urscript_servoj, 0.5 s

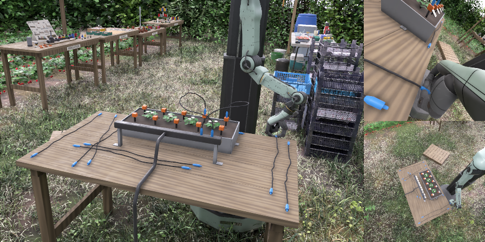R joints -55 -1 74 -9 -100 161, 276 200 748, 5 15 -99, -26 -95 -16, 0, tips 23 43 128, 25 67 131, 8 54 76, -13 52 67. Torso joints 820. Base. Camera 1976 -141 1507, -92 -11 -38, -13 99 3
servoj([-0.9673, -0.0095, 1.2903, -0.1627, -1.7395, 2.8138])
rq_move(255)
set_thumb([0.023, 0.043, 0.128])
set_index([0.025, 0.067, 0.131])
set_middle([0.008, 0.054, 0.076])
set_ring([-0.013, 0.052, 0.067])
set_torso([0.820])
set_base([0.000, 0.000, 0.0000])

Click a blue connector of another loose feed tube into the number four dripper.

servoj([-0.9631, -0.0027, 1.2675, -0.1619, -1.7238, 2.8113])
rq_move(254)
set_thumb([0.024, 0.050, 0.126])
set_index([0.027, 0.058, 0.126])
set_base([0.000, 0.000, 0.0002])
